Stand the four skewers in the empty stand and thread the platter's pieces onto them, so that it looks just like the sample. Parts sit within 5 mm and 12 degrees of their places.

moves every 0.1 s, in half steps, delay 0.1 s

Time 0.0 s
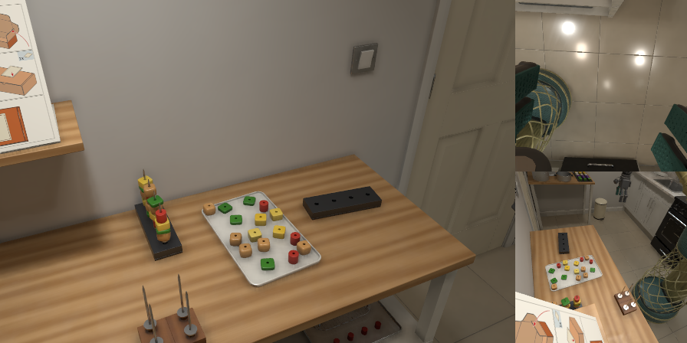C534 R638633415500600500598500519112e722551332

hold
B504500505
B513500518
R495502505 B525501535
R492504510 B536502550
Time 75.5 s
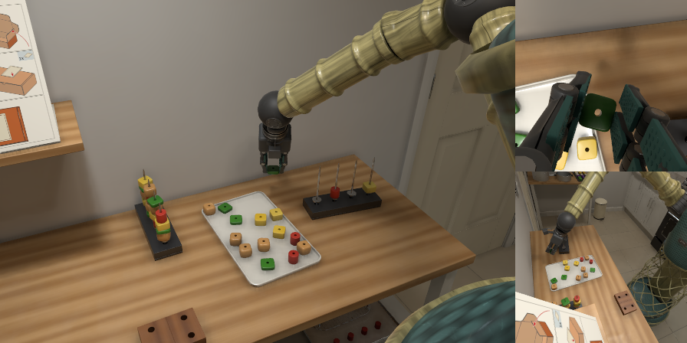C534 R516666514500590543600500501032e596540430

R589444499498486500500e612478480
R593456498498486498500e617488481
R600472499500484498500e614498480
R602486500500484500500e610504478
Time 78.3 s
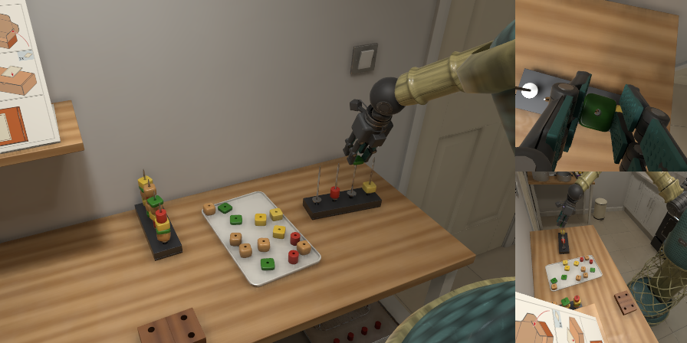C534 R569663514488591540596500529032e650546421

R498560500
R500570500e480526524
R500568498e482528524
R500568498e478528525
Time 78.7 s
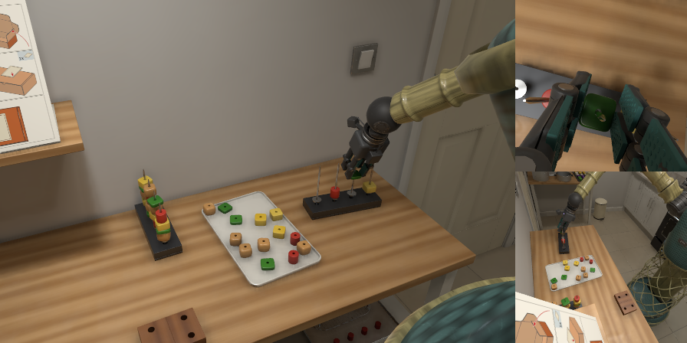C534 R569677514488591540596500529032e645551426

R500564498e478524523
R500544498
R500520500
hold
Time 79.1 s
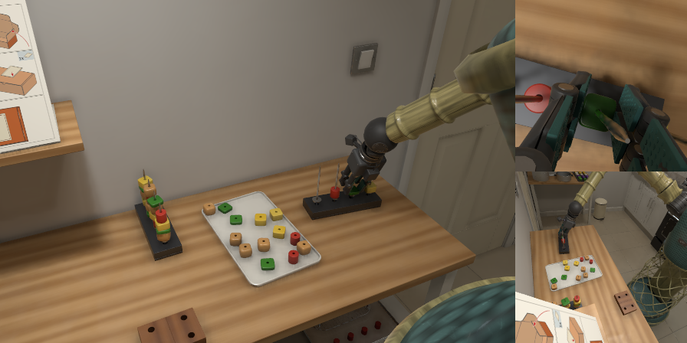C534 R569687514488591540596500529032e642554429

hold
R498498498
hold
R500498498500498500506
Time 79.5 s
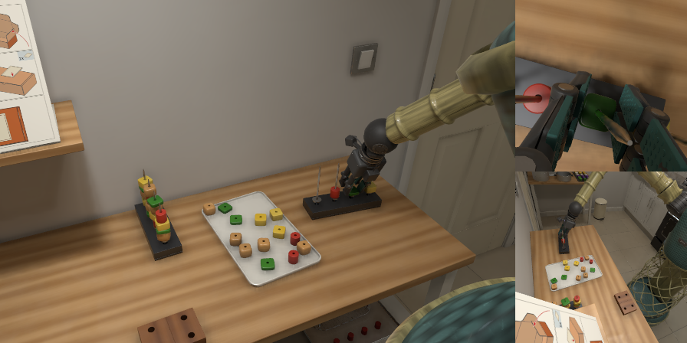C534 R569687514488591540596500529032e642554429

hold
hold
hold
R498496500
R500478500
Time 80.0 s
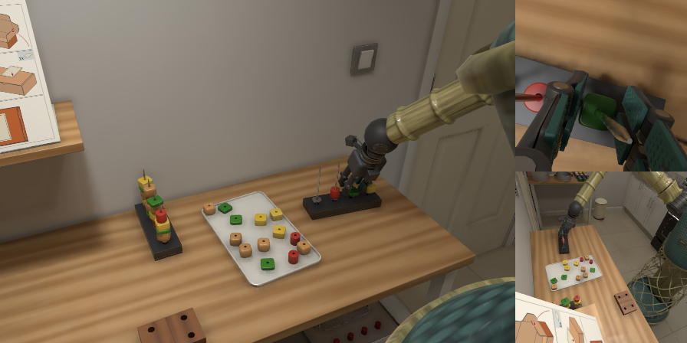C534 R569687514487591540595500530038e642555429

R500454498
R500424498e526472475
R498400498e534468467
R495394497498498498500e536470464
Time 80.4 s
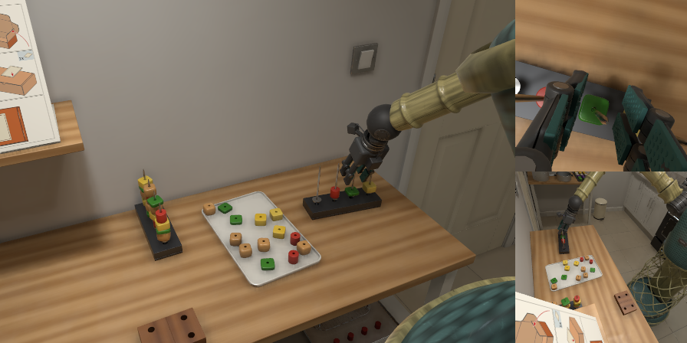C534 R569672514487591540595500530038e647549424

R492402491498492498500e535478469
R471424477493480497500e527490480
R448448461489468496500e509498494
R431474450489464494500e493504505
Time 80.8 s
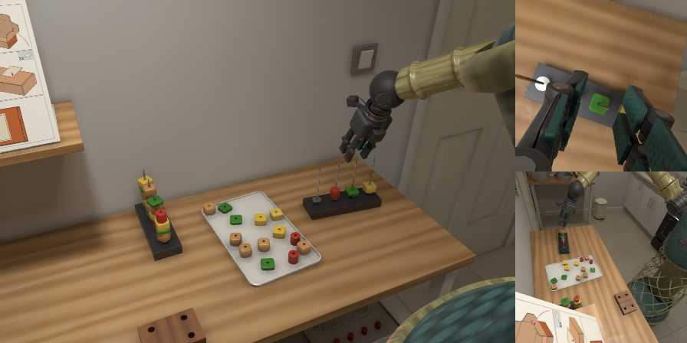C534 R563655510484593534590500543038e653546419

R424490446491464494500e482506514
R426500443490464492500e473506518
R426506443488464492500
R426514443490464492500
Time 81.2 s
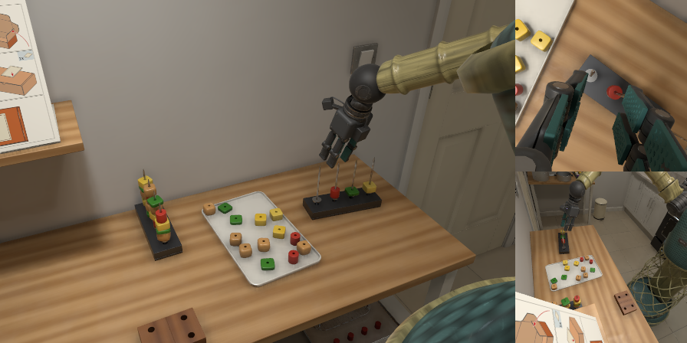C534 R548654498482596522576499565038e647546423

R428522445490462492500e458510527
R430532446490462492500e455518529
R435542451492464491500e449518530
R438552455494464491500e443520532
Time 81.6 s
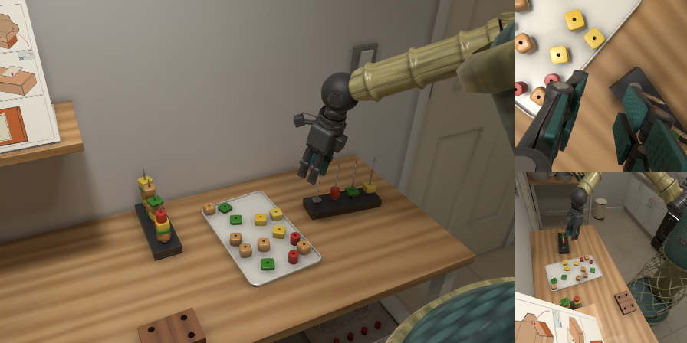C534 R533661486484598511555500584038e636549428

R440554455494464491500e439522530
R442556454494464489500e434522529
R442554454496464489500e430522528
R443554456496464489500
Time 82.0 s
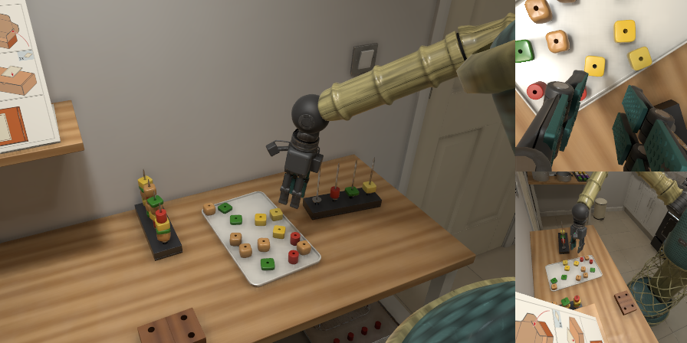C534 R520673477490599504530500595038e621553435

R443556456496464489500
R445554458498466490500
R450550461500468490500e432524515
R464534470500476492500e449520512
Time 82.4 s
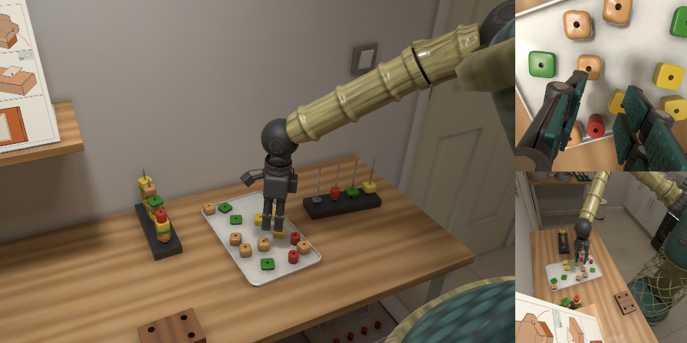C534 R509685468498600500505500600038e604558439

R478522480499486496500e469512506
R490508492500494500500
R497502496
hold
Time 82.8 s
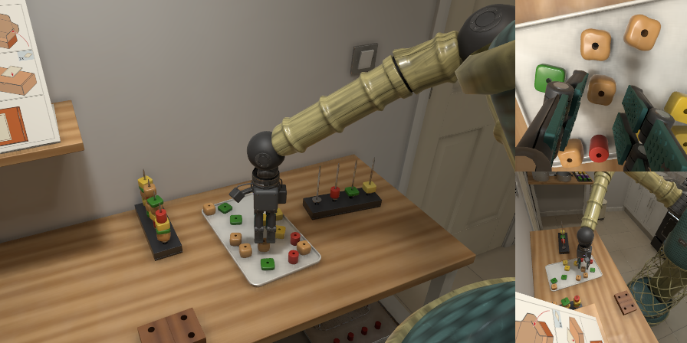C534 R506688465500600500498500600038e600559440

hold
R498512500500494500500
R496526499500488500500
R496532499
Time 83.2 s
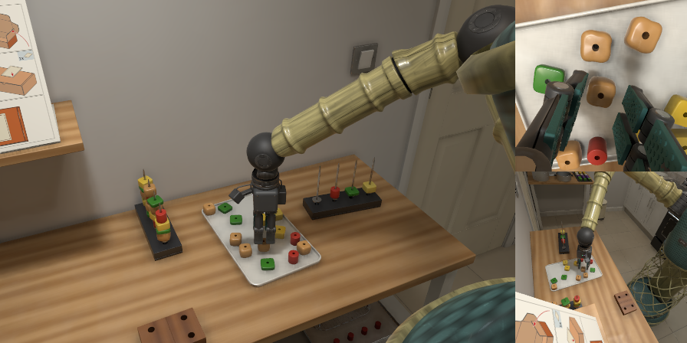C534 R505690465500600500493500600038e599561440

R498530498
R500522500
R500514500
hold
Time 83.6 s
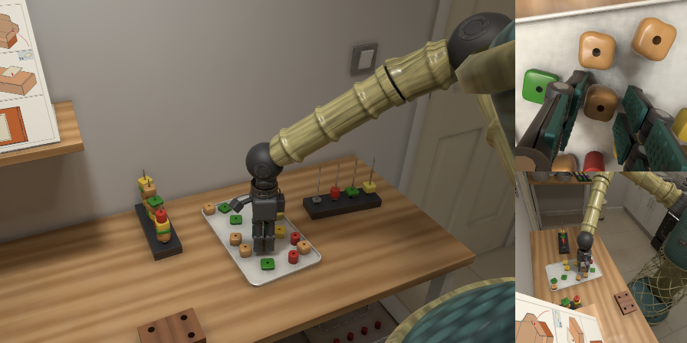C534 R505696465500600500492500600038e597563441

R500502498
hold
hold
R500500500500500500490
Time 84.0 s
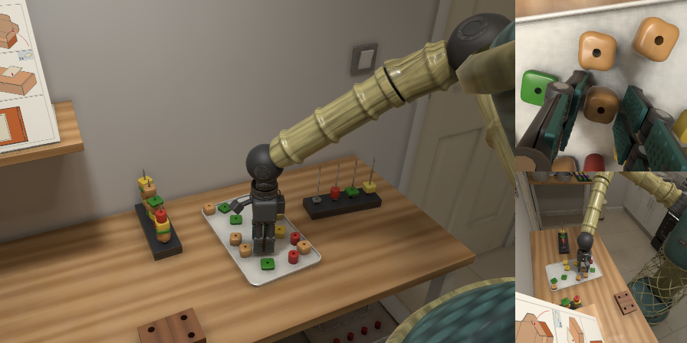C534 R505696465500600500492500600038e597563441

hold
hold
hold
R500496498
R500480498e510494498
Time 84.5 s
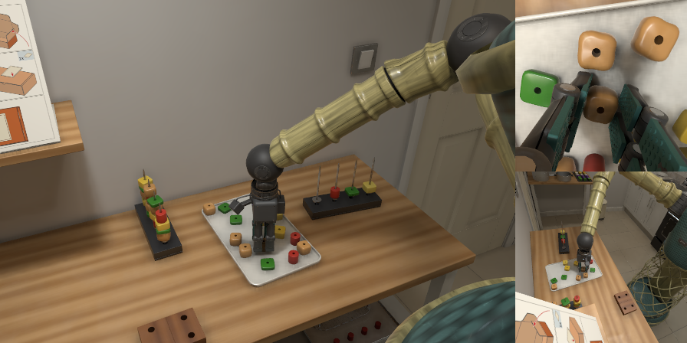C534 R505696465500600500492500600030e597563441

R502460502e517484495
R511432512500496500500e532470488
R521414524500492500500e546468485
R536416540500490500500e558476487
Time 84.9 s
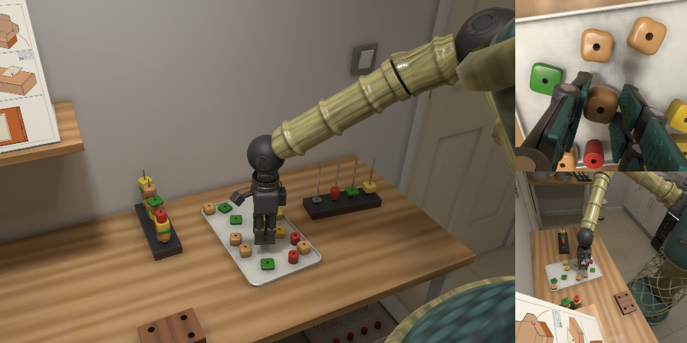C534 R507685467500600500490500600030e604558439

R549426554500490500500e561486488
R555434561500490498500e559490488
R555436563500490498500e557494489
R555436565500490500500e553496490
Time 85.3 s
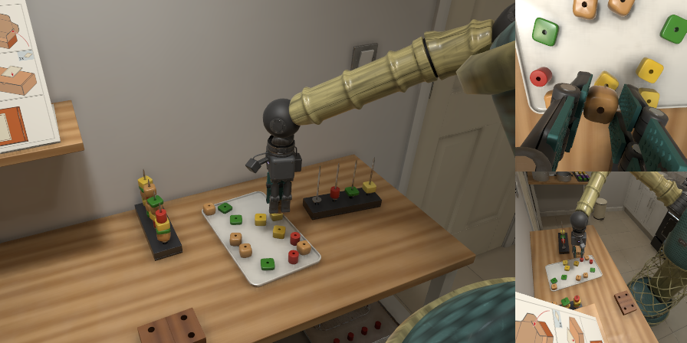C534 R517670478500600500483500599030e617556437

R557438564500490500500e549498490
R560444566500490500500e543500492
R560452568502490498500e537504493
R557466564502492498500
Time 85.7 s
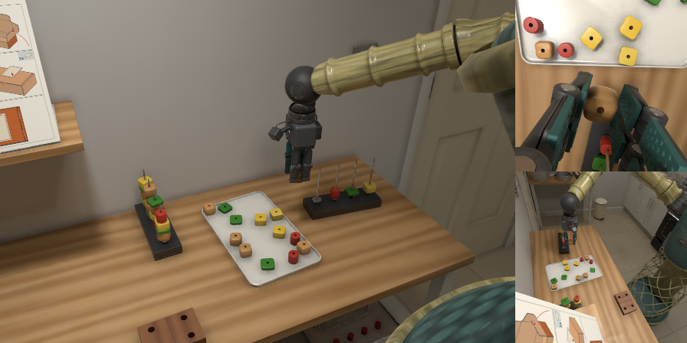C534 R530657493499600500475500597030e627556435

R550478556500494500500
R537488542500494500500
R521494524
R508498511
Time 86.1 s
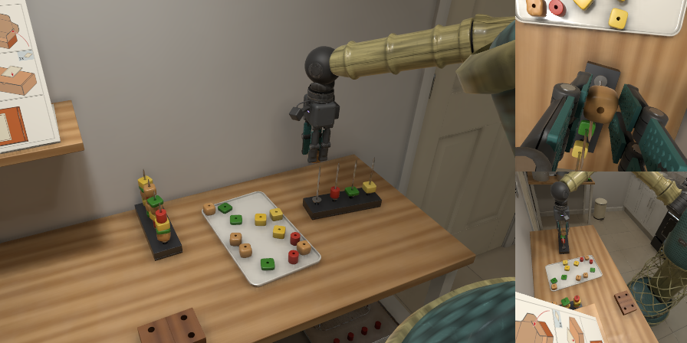C534 R540653504499600499471500596030e631558435

hold
hold
hold
hold
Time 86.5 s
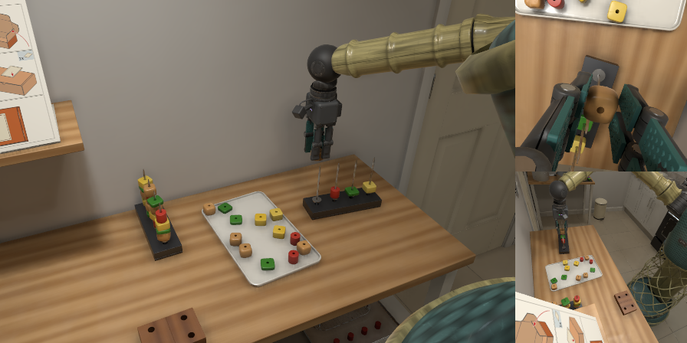C534 R540652505500600500471500596030e631558435

R506508501
R515518501
R515522503
R511520502e509514504
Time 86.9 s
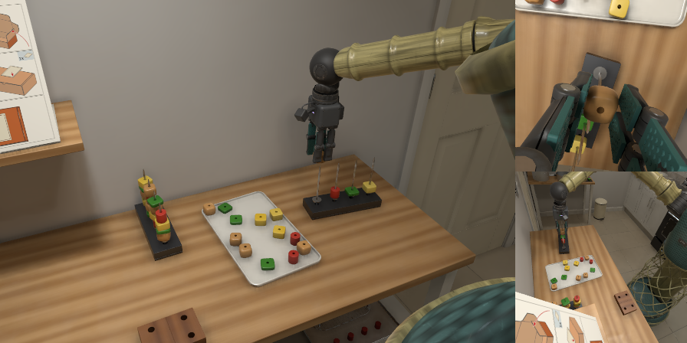C534 R543656505500600500471500596030e632559435

R504520501
R500518500
R498520498
R498530498
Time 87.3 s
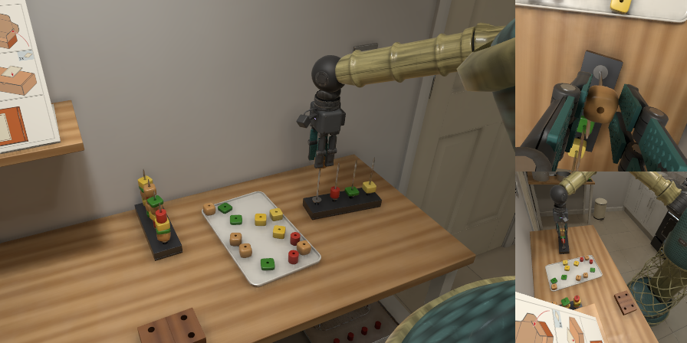C534 R543660506500600500471500596030e632561436

R500546498
R500560498e494526511
R500566500e492532514
R500570500e491532514
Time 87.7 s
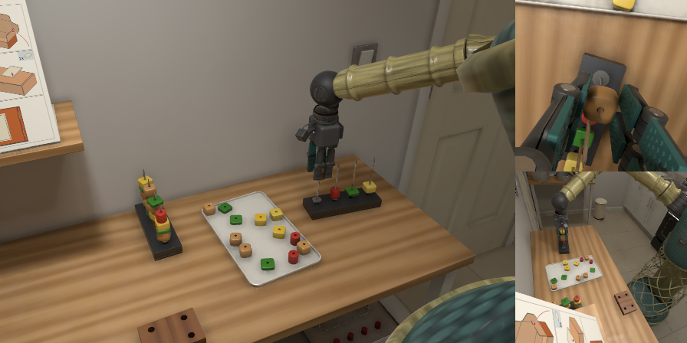C534 R543673505500600499471501596030e631566438

R498568500e490528512
R500564498e488528513
R500544498e491518508
R500520498e497510505
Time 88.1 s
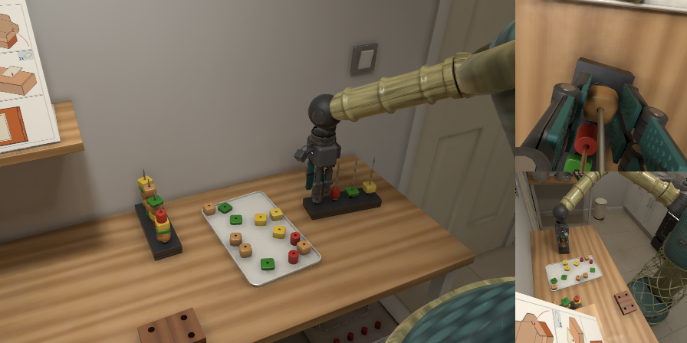C534 R543686506500600500471500596030e628572441

R500504498
hold
hold
R500500500500500500508
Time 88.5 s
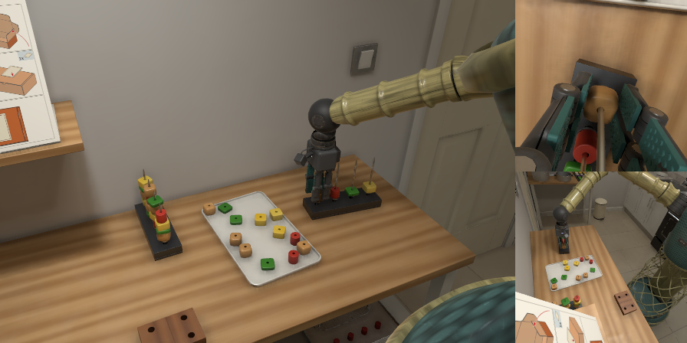C534 R543687505500600500471500596030e628572441

hold
R500498498
hold
R500496498
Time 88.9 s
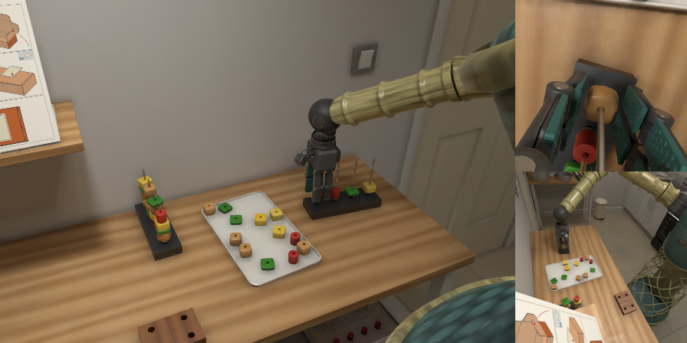C534 R543686505500600500471500596038e628572441

R500480500
R500456500
R498426498
R497402496e517462482
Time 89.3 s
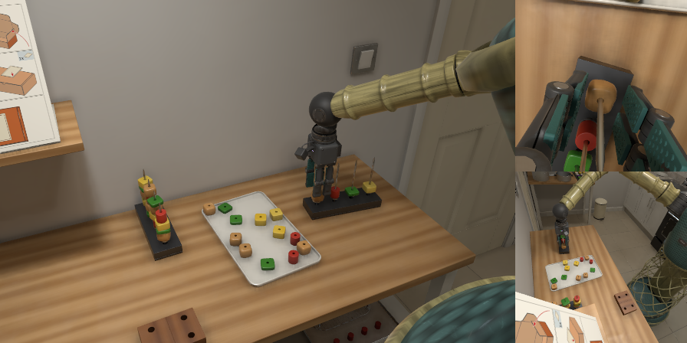C534 R543678506500600500471500596038e630568439

R493392497500498498500e515460481
R483400497e499462484
R446432496500496500500e465470497
R411472495500494500500e433488511
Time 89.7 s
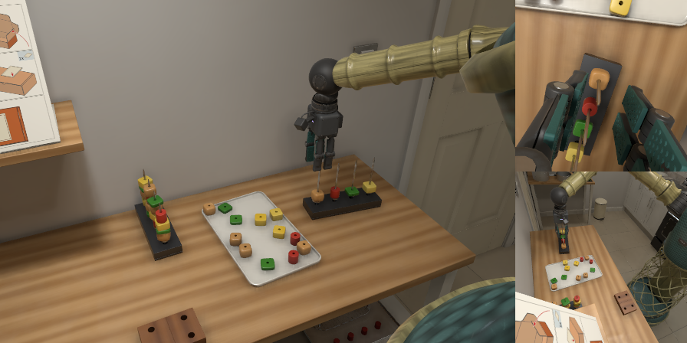C534 R538658505500600500469500595038e629560436

R395508494500494498500e416502518
R395530494500494500500e409514522
R401542495500494500500e410524522
R403548495500494500500
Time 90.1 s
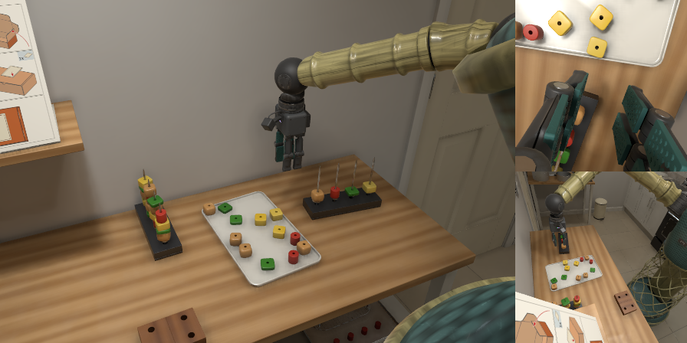C534 R517662504501600499465501594038e610563441

R401550493500494502500
R401550493502494502500
R403548495502494502500e412538511
R403550495502494500500e412548509
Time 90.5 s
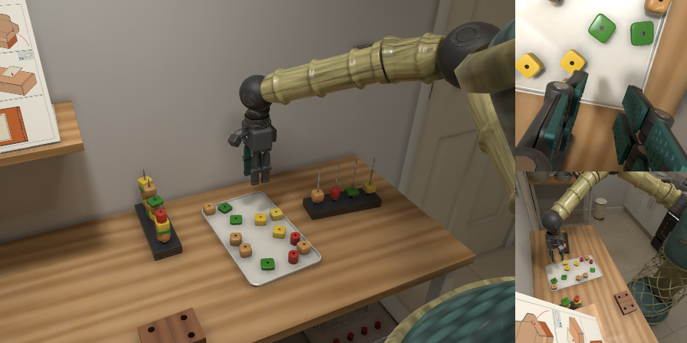C534 R495673503500600500460501592038e590570443

R403552495500494500500
R405550494500494502500
R415544494502496502500
R427536494502496502500
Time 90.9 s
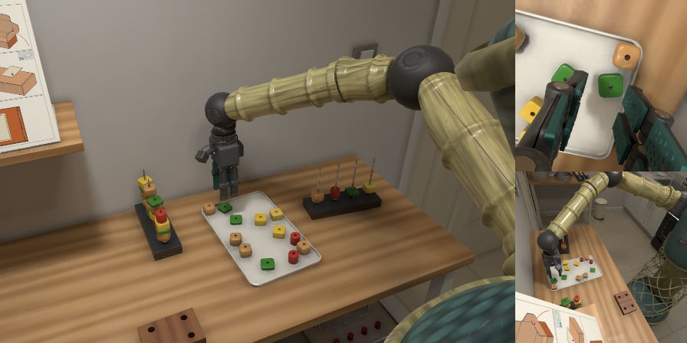C534 R475684501501600499457501590038e570580443

R446526496
R467518500
R486506501
hold
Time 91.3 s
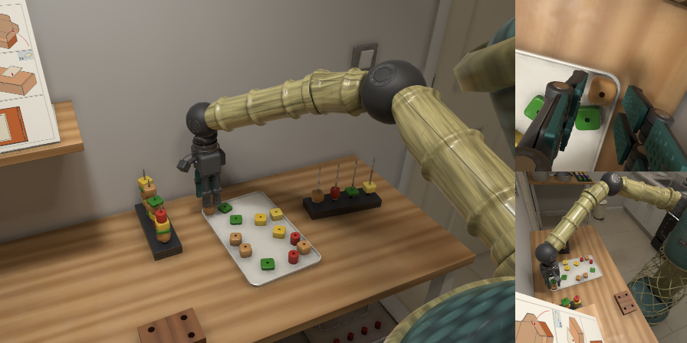C534 R467688501500600500456500590038e562585442

hold
R500500500500498500500
hold
hold
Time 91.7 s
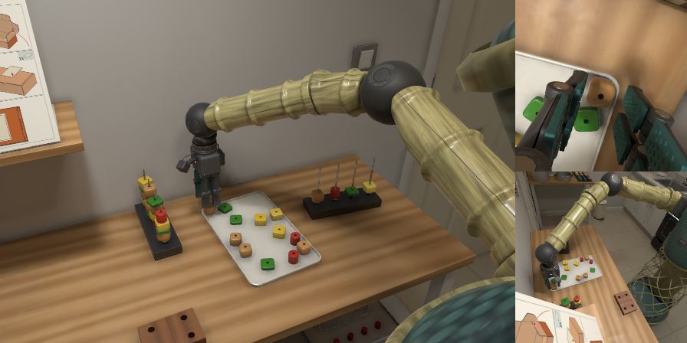C534 R467688501500600500455500589038e562585442

hold
hold
R500512500
R502526502500502500500
R502534502e499524504
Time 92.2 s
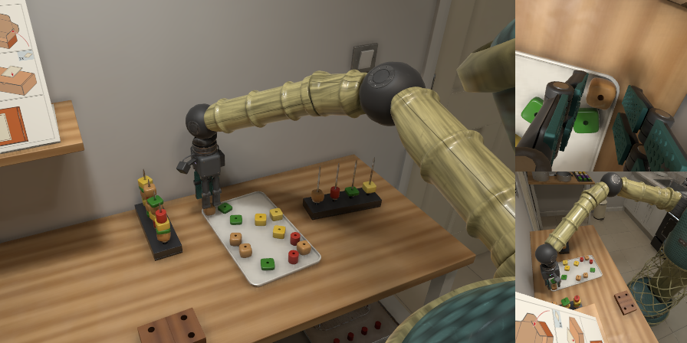C534 R467691501500600500455500589038e561586442

R500530500e499524504
R500524498
R500514498
R500506498
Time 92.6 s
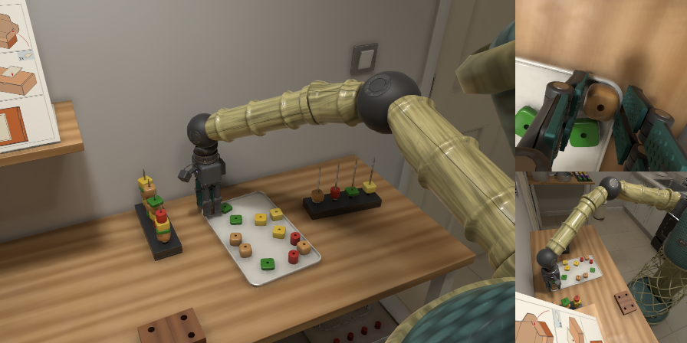C534 R467696501500600500456500590038e561590443

hold
hold
hold
R500498500500500500491
hold
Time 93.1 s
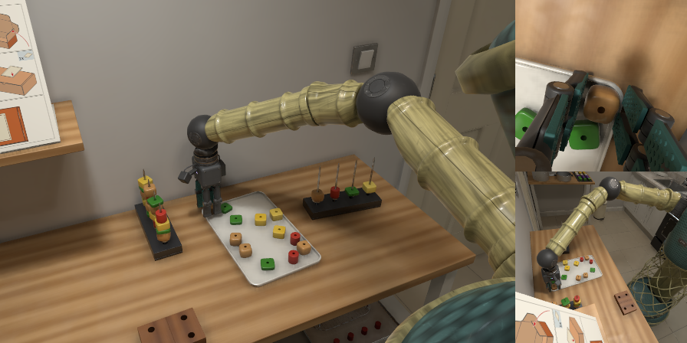C534 R467696501500600500456500590036e561590443

hold
hold
R500488498
R500466498
R513440502
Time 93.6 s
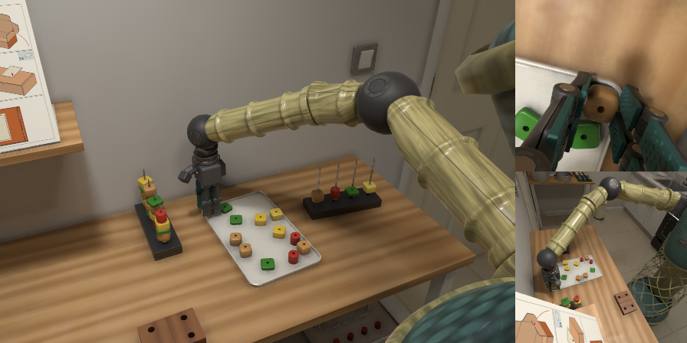C534 R467695501500600500456500590030e562588443

R536420505500502500500
R563418508500504500500e568442505
R585432510500504500500e587446505
R598446513500504500500e595454504
